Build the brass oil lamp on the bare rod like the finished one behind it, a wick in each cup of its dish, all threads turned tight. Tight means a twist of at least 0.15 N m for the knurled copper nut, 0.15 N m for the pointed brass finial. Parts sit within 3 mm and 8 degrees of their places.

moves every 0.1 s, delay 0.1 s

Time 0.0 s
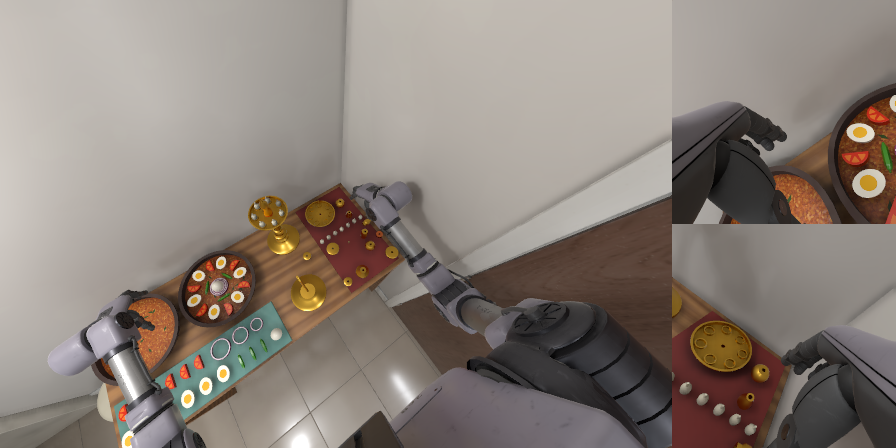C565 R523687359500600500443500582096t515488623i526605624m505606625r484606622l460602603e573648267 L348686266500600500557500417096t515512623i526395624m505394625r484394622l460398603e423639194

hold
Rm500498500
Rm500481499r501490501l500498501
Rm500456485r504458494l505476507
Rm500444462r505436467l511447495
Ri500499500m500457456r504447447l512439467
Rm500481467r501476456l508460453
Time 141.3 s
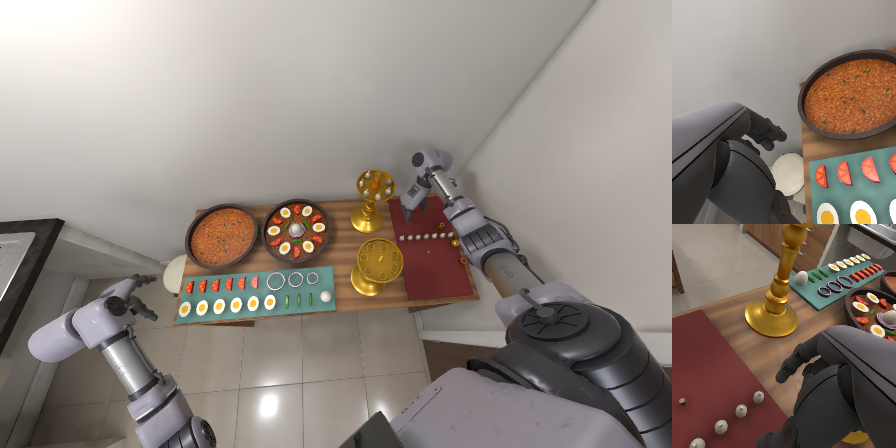C565 R574693348530594485416518448034t515513625i523580626m505543575r489540567l473538559e589628293 L364670266507600496548493412096t515512623i526395624m505394625r484394622l460398603e428640192

hold
hold
R510505493500499500500
R522510484499497500500
R536517474498492500500
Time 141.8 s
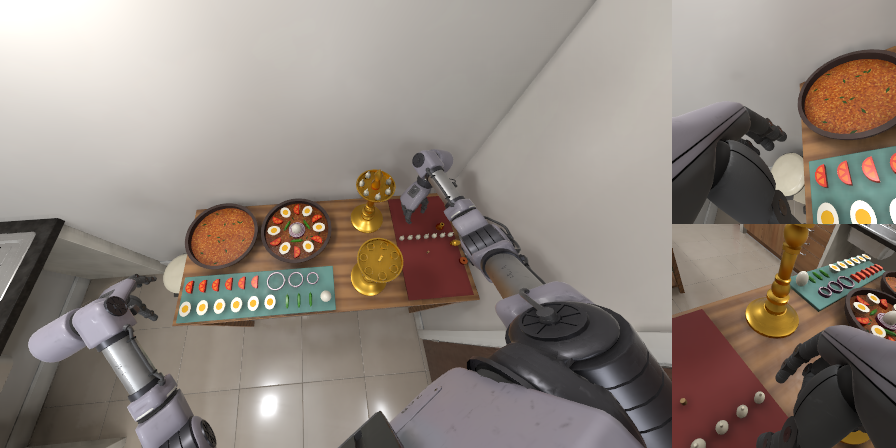C565 R575693347530594486417518448034t515513625i523580626m505543575r489540567l473538559e590628292 L363670266507600496548494412096t515512623i526395624m505394625r484394622l460398603e428640193

R545521467497486501500
R550523463496477501500
R551523461495469500500
R546522463493465499500
R543520464493463498500
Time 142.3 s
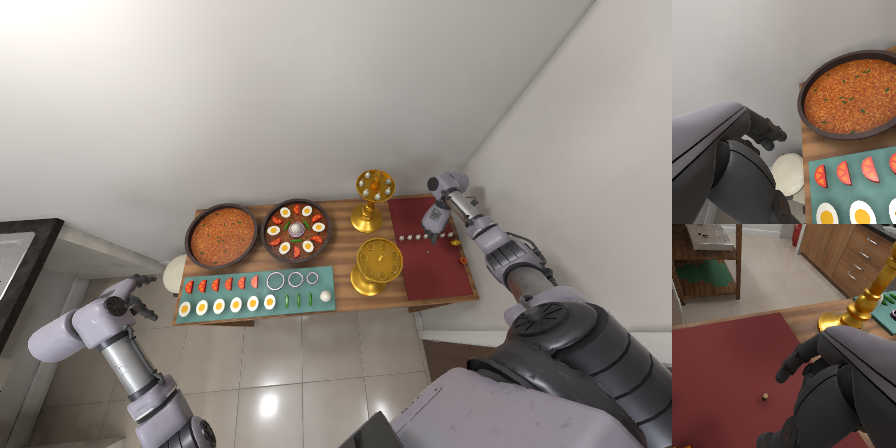C565 R600704330533594491439514422034t515513625i523580626m505543575r489540567l473538559e604629282 L364670266507600496548493412096t515512623i526395624m505394625r484394622l460398603e428640193

R541519466493462497500
R540517468494465496500
R528512477496476496500
R519508485498485497500
R508504494
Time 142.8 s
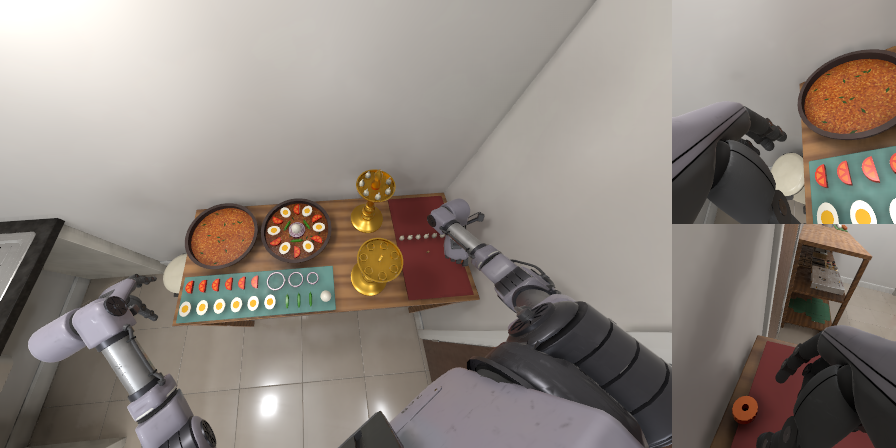C565 R621714314540592503497505400034t515513625i523580626m505543575r489540567l473538559e608634267 L364670266507600496548493412096t515512623i526395624m505394625r484394622l460398603e428640193

hold
R500500500500500500500
hold
R501501500t500502500i500498500
R506507502500498500500t500505500i500495500
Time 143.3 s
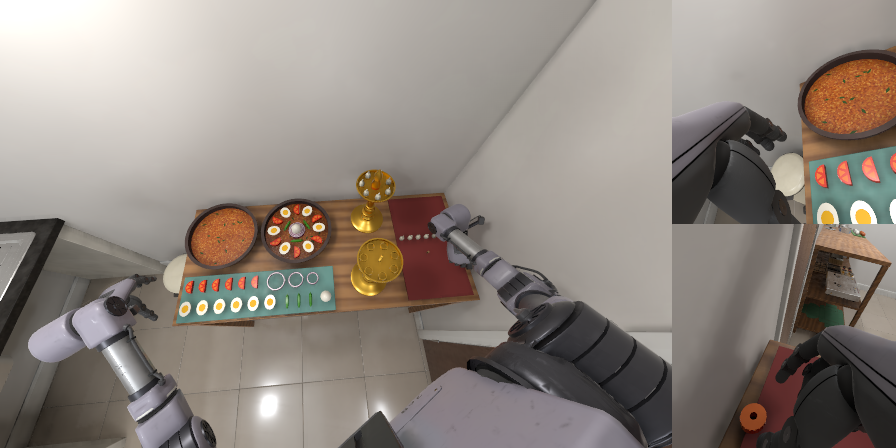C565 R624715312540591505502504400034t515513625i523580626m505543575r489540567l473538559e609634265 L364670266507600496548493412096t515512623i526395624m505394625r484394622l460398603e428640193

R511514502500496500500
R511518501500495500500t500505500i500495500
R508518501500496500500t500504500i500494500
R504515501t500504500
R501510500t500504500i500494500
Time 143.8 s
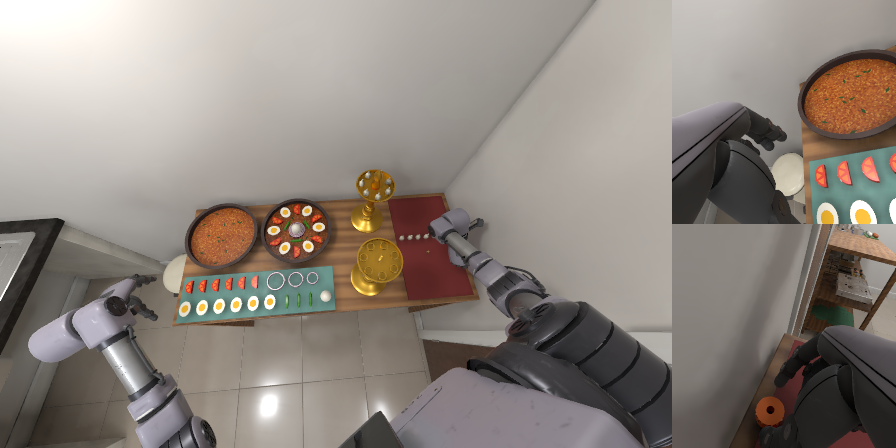C565 R628723313540592507509504400023t515519625i523572626m505543575r489540567l473538559e602638267 L364670266507600496548493412096t515512623i526395624m505394625r484394622l460398603e428640193

R501506500t500505500i500494500
R500503500t500505500i500494500
Rt500505500i500494500
Rt500506500i500499500
R500501500t500505498i500494498m500500499r500500499
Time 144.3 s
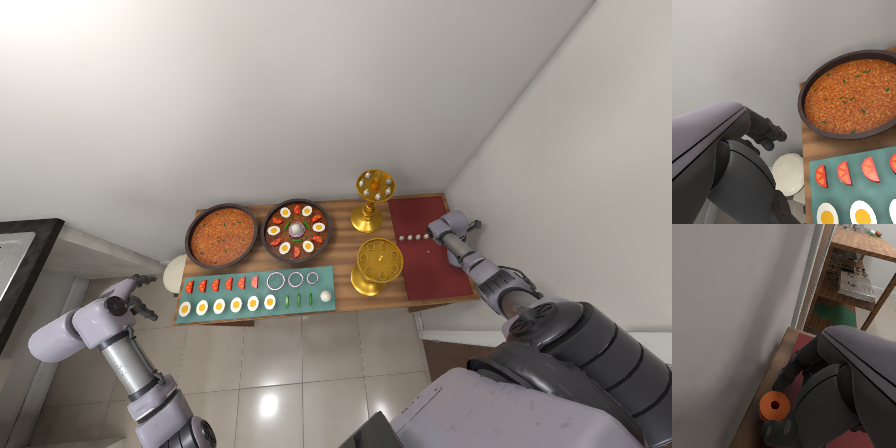C565 R628725313540591507509504400015t515525625i522565626m505543575r489540567l473538559e600638268 L364670266507600496548493412096t515512623i526395624m505394625r484394622l460398603e428640193

Rt501514496i499486495m500500497r500500497l500500498
R500501500500499500500t502521493i498477491
Rt502523493i498477491m500500497r500500497l500500497
R500500499500500500500m500500497r500500497
Rm500500497r500500497l500500498
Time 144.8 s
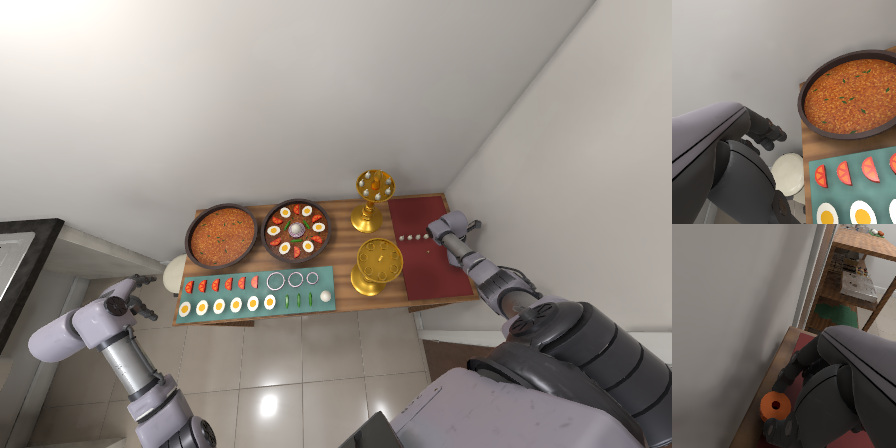C565 R629725313540591508509505401012t514526624i522563625m505544571r489540563l473538556e600638267 L364670266507600496548493412096t515512623i526395624m505394625r484394622l460398603e428640193

Rm500500497r500500497l500500498
Rt504523493m500500497r500500497l500500498
R499499500
R499496500m500500497r500501497l500501498
R500488500
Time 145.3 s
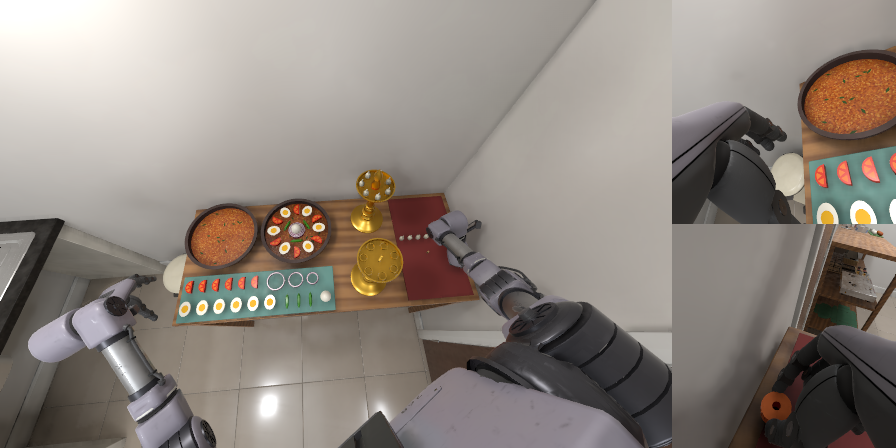C565 R628724313540591508509505401012t513526624i522563625m505544567r489540558l473538554e601638267 L364670266507600496548493412096t515512623i526395624m505394625r484394622l460398603e428640193

R499479502500503500500t506523493m500500497l500501498
R491475509500511500500m500501498r500501499
R481475517500520500500
R470476525500530500500m500501499r500501499l500501499
R464478528499536500500
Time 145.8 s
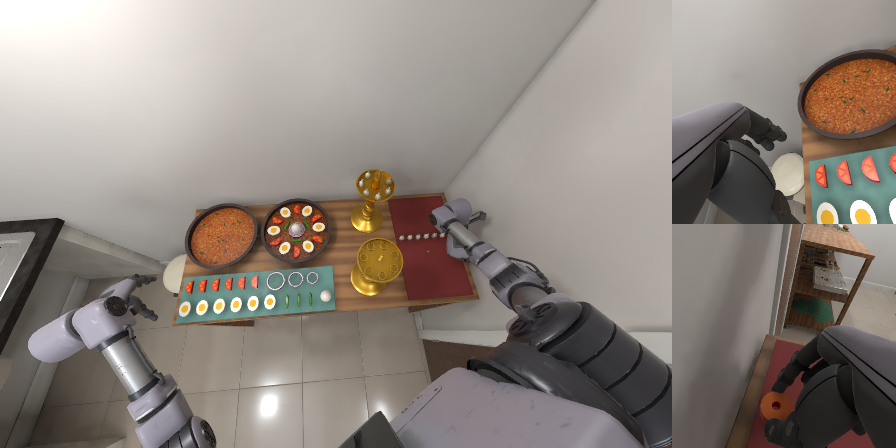C565 R622713318541591500488505401013t514526624i522563625m505544564r488542556l473539552e605634270 L364670266507600496548493412096t515512623i526395624m505394625r484394622l460398603e428640193

R458481530499537500500
R453484530500536500500
R449485530500532500500
R447484531500527501500
R453486527500519501500
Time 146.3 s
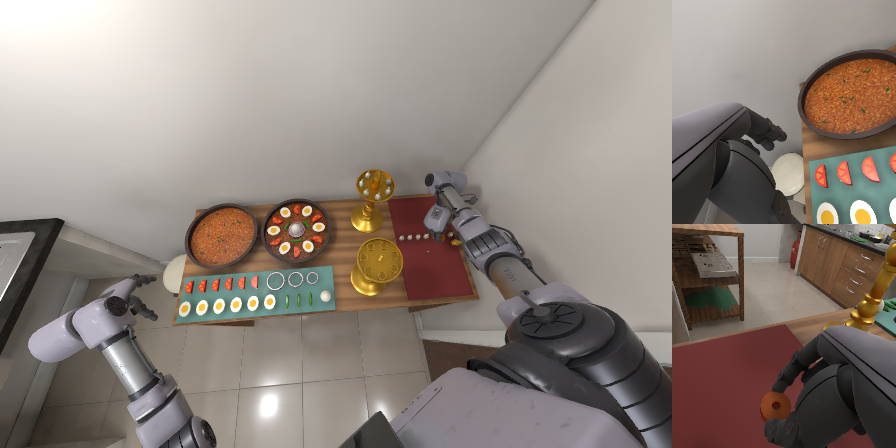C565 R597704333532591475431505428013t514526624i522563625m505545563r488542556l472540551e592629291 L364670266506600496548493412096t515512623i526395624m505394625r484394622l460398603e428640193

R462488522500512500500
R477492513500506500500
R488496507501503500500t506523493r500501500
R496499502
R499500500
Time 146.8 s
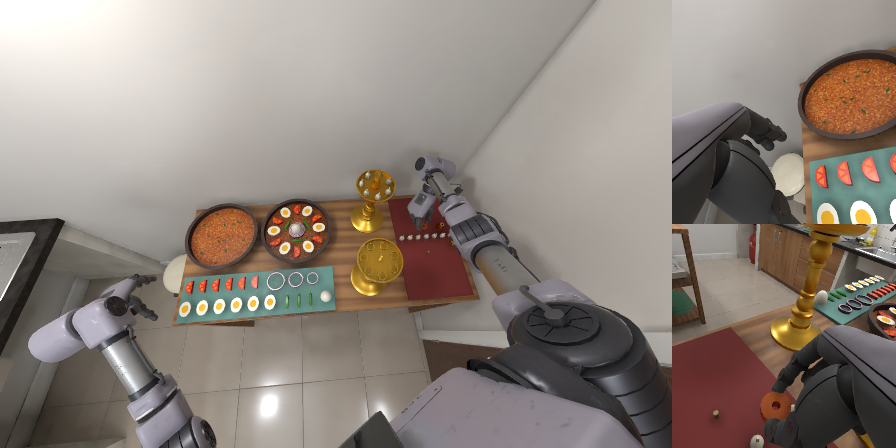C565 R582699341527591470419505441013t515526624i522563625m505545563r488543556l472540551e582626298 L364670266507600496548493412096t515512623i526395624m505394625r484394622l460398603e428640193

hold
hold
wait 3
R501499499
hold
hold
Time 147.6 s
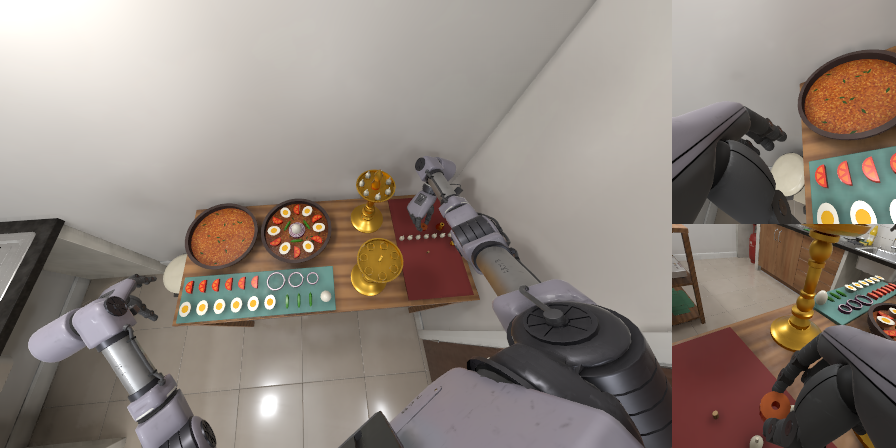C565 R582699340527591470420505441013t515526624i522563625m505545563r488543556l472540551e583627298 L364670266507600496548493412096t515512623i526395624m505394625r484394622l460398603e428640193

hold
hold
R500496500e498495502 L500495500e500495500
R500488500e498487502 L500488500e500488500
R499480501e500481500 L500480501e500481500
R500474500e504479498 L500475500e499478500
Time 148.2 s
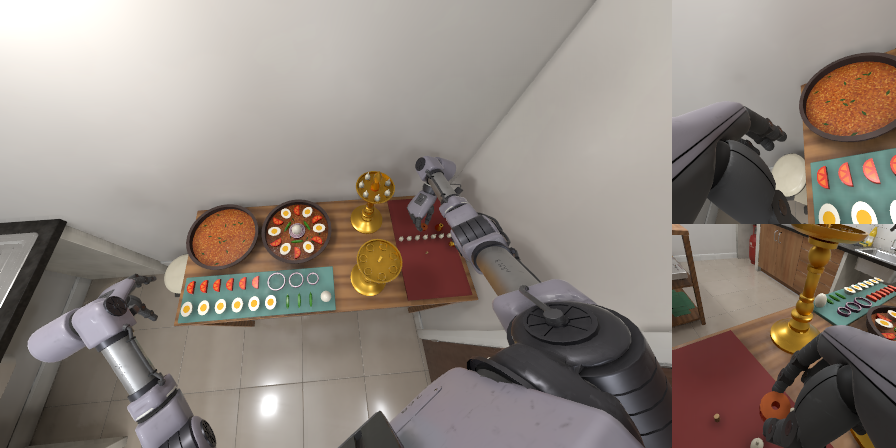C565 R584697342527591470419505442013t515526624i522563625m505545563r488543556l472540551e584625299 L365668269507600496547493412096t515512623i526395624m505394625r484394622l460398603e428638195

R500473500e505478498 L500473500e499477500
R500476500e502478499 L500476500e499478500
R500478500e500479500 L500479500e500479500
R500480499e499479501 L500480500e500479500
R500485500e493478503 L500485500e501480500
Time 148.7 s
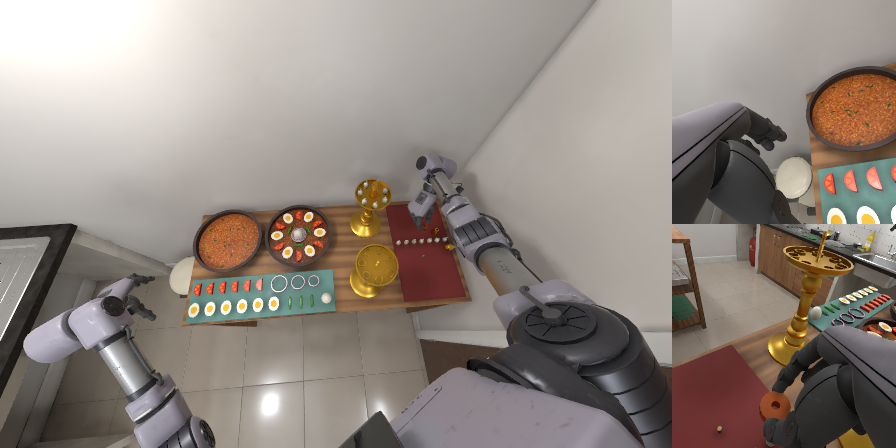C566 R586698339527591470419505441013t515526624i522563625m505545563r488543556l472540551e588627296 L367669266507600496547493412096t515512623i526395624m505394625r484394622l460398603e430640192

R500493500e493486504 L500493500e501488500
R500498500
hold
hold
hold
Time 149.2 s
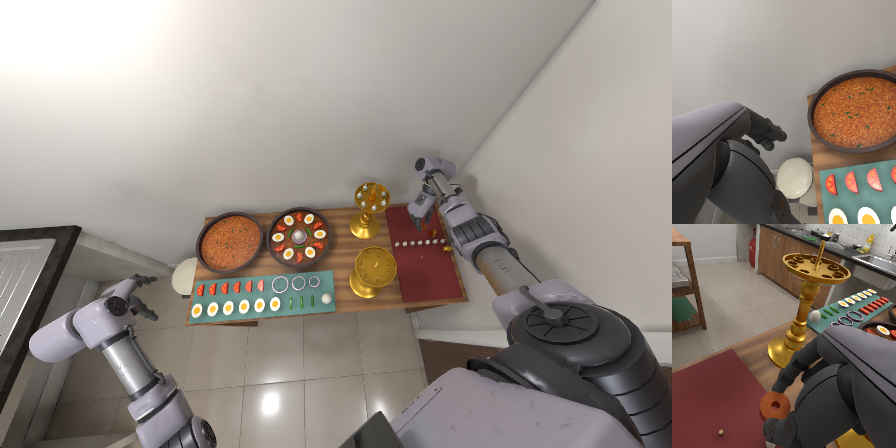C565 R588700343528591471420505440013t515526624i522563625m505545563r488543556l472540551e589627301 L371670266507600496549493413096t515512623i526395624m505394625r484394622l460398603e436640193

B499500500
B494502500
B484505500
B472509500
B461513500
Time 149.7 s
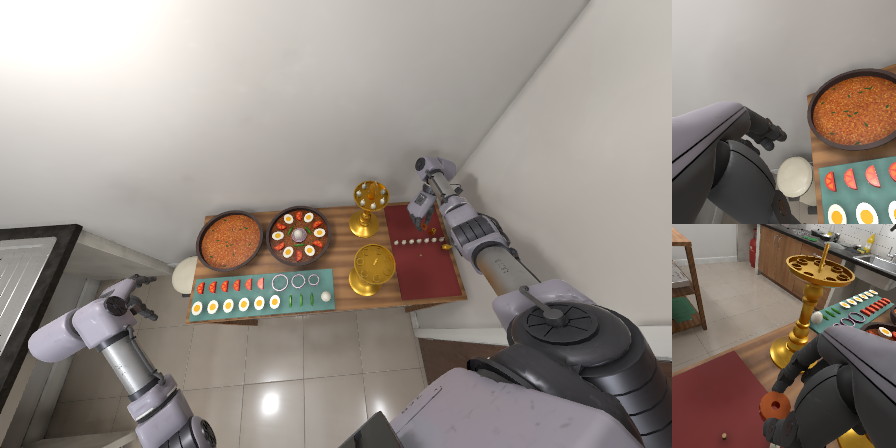C565 R584695337527591470419505442013t515526624i522563625m505545563r488543556l472540551e585622294 L365666264507600496547493412096t515512623i526395624m505394625r484394622l460398603e429636190

B452516499
B447518499
B442520499
B439520500
B440520500
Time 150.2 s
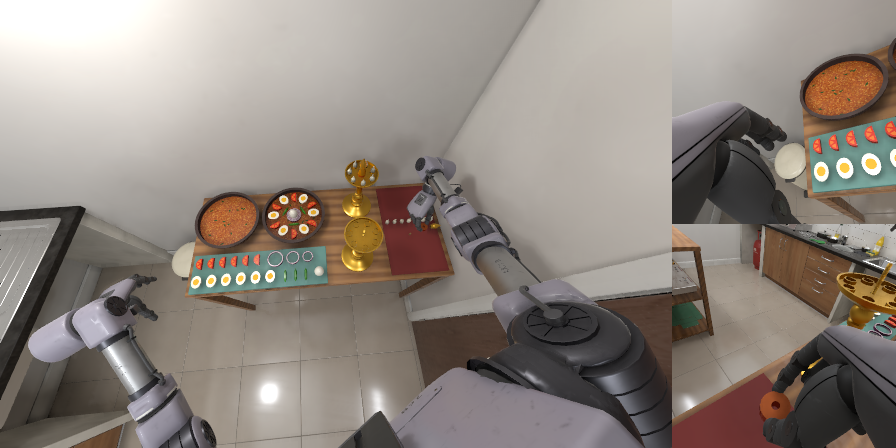C565 R586700337527591470418505442013t515526624i522563625m505545563r488543556l472540551e585627298 L366670267506600496546493412096t515512623i526395624m505394625r484394622l460398603e428641195

B444519499
B450517499
B458513500
B468510500
B480507500
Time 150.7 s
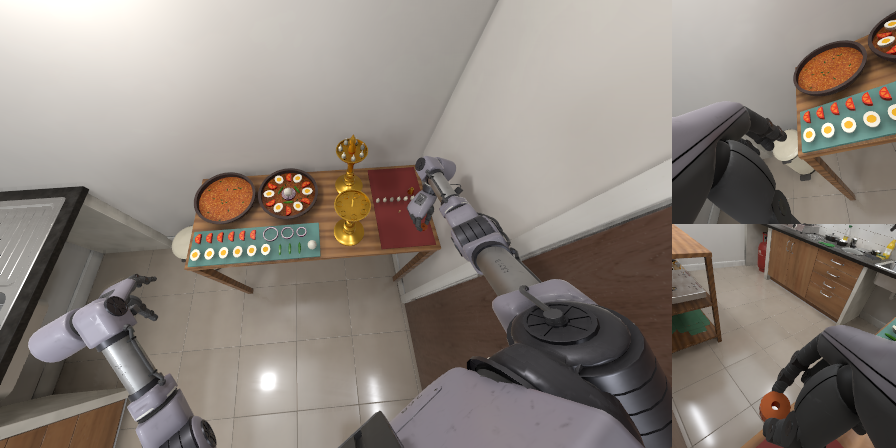C565 R589699337527591470419505441013t515526624i522563625m505545563r488543556l472540551e590626295 L370669263507600496548493412096t515512623i526395624m505394625r484394622l460398603e434639190

B491503500
hold
hold
hold
hold
